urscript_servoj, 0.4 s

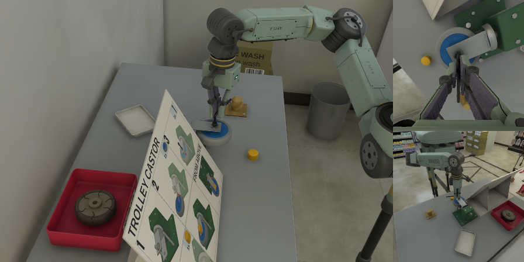R joints 74 115 -74 105 -62 98 -32, 652 -114 962, 0 1 -100, 93 -37 0, 5. Torso joints 563. Base. Camera 582 824 1653, 10 -77 -63, -99 -16 3
servoj([1.2886, 2.0001, -1.2879, 1.8256, -1.0748, 1.7058, -0.5554])
rq_move(245)
set_torso([0.563])
set_base([0.000, 0.000, 0.0000])

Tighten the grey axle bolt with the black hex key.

servoj([1.2909, 1.9934, -1.2707, 1.8622, -1.0651, 1.7066, 0.4157])
rq_move(255)
set_base([0.000, 0.000, 0.0001])
